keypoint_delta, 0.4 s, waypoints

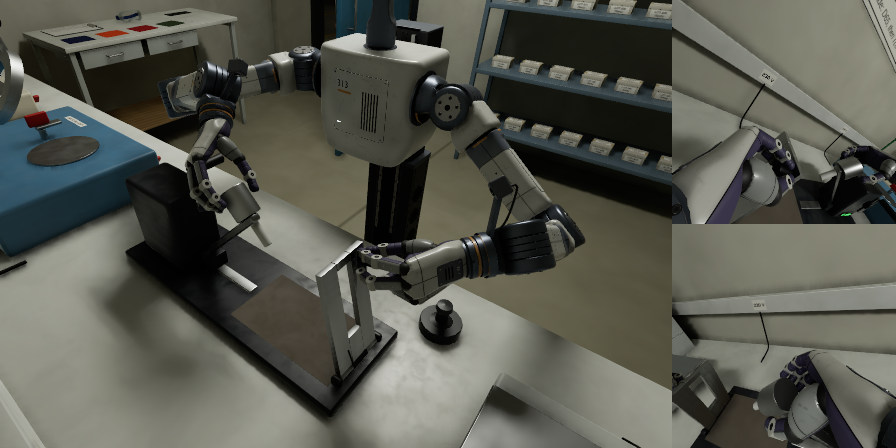R -166 377 587, 55 71 -44, -62 0 -78, 57, tips 16 11 124, 21 84 126, 4 82 126, -12 76 122, -27 93 108. L 54 404 462, -81 26 53, 55 2 83, 6, tips 14 -37 123, 23 -54 124, 2 -61 124, -10 -43 56, -22 -42 51. Camera 625, 1 60 80, 100 -1 0

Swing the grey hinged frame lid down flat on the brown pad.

R461454529511499511494500489t499493500i500506500m500507500r500514499l499502499 L432487551524574474530573484t504466482i496516493m503520488r500500500l500500500
